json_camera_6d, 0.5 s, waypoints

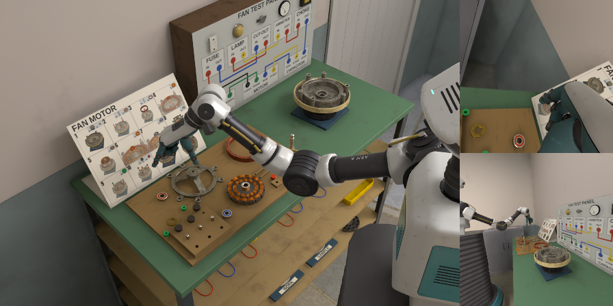R -157 27 1326, -4 80 60, -99 6 -15, 72, tips 15 -12 123, 15 106 124, 6 43 75, -10 40 66, -21 39 60. Base. Camera 1098, -4 -74 -67
{"arm": {"position": [-0.157, 0.027, 1.326], "rotation": [0.152, 0.603, -0.783, -0.988, 0.060, -0.146], "gripper": 0.072, "thumb": [0.015, -0.012, 0.123], "index": [0.015, 0.106, 0.124], "middle": [0.006, 0.043, 0.075], "ring": [-0.010, 0.040, 0.066], "little": [-0.021, 0.039, 0.060]}, "base": [0.000, 0.000, 0.000]}

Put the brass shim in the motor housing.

{"arm": {"position": [-0.178, 0.070, 1.262], "rotation": [0.418, 0.593, -0.689, -0.908, 0.308, -0.286], "gripper": 0.071, "thumb": [0.015, -0.012, 0.123], "index": [0.016, 0.106, 0.124], "middle": [0.006, 0.043, 0.075], "ring": [-0.010, 0.040, 0.066], "little": [-0.022, 0.039, 0.059]}, "base": [0.000, 0.000, 0.000]}
